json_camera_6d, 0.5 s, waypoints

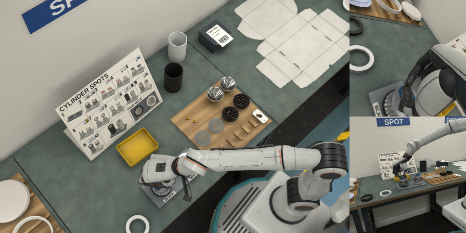R -72 267 1518, -4 45 89, -99 -13 2, 0, tips 24 52 154, 26 79 157, 9 64 89, -14 60 80, -31 59 72. Base. Camera 1566, 4 -45 -89
{"arm": {"position": [-0.072, 0.267, 1.518], "rotation": [-0.124, 0.885, -0.449, -0.991, -0.130, 0.018], "gripper": 0.000, "thumb": [0.024, 0.052, 0.154], "index": [0.026, 0.079, 0.157], "middle": [0.009, 0.064, 0.089], "ring": [-0.014, 0.060, 0.080], "little": [-0.031, 0.059, 0.072]}, "base": [0.000, 0.000, 0.000]}

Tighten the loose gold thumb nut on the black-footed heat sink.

{"arm": {"position": [-0.071, 0.269, 1.519], "rotation": [-0.589, 0.712, -0.383, -0.807, -0.542, 0.234], "gripper": 0.000, "thumb": [0.025, 0.059, 0.151], "index": [0.028, 0.071, 0.152], "middle": [0.009, 0.063, 0.089], "ring": [-0.014, 0.060, 0.079], "little": [-0.030, 0.059, 0.072]}, "base": [0.000, 0.001, 0.000]}
